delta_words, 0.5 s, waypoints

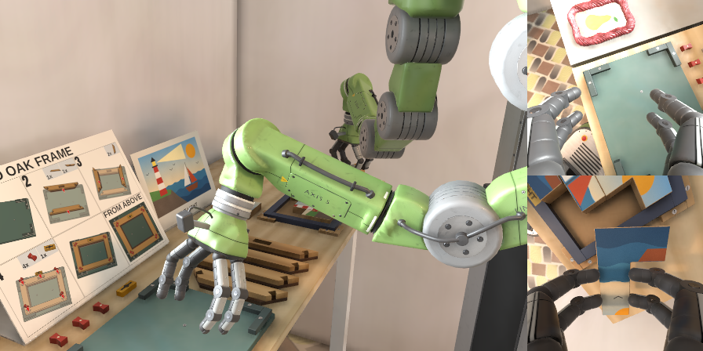R 280 503 1459, 0 100 0, -59 0 81, 33, tips 18 -25 130, 18 24 130, -18 24 130, -18 -24 130. L -94 438 627, -34 88 -33, -69 0 72, 91, tips 18 54 147, 18 -53 147, -18 -54 147, -18 54 147. Base. Camera 570, 1 34 94, 100 -2 0

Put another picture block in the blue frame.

R left 24 near 21 ccw 42 close 15t500515492i500477487m500476486r500524487 L right 0 open 1t500499500i500500500m500500500r500500500 B500500500
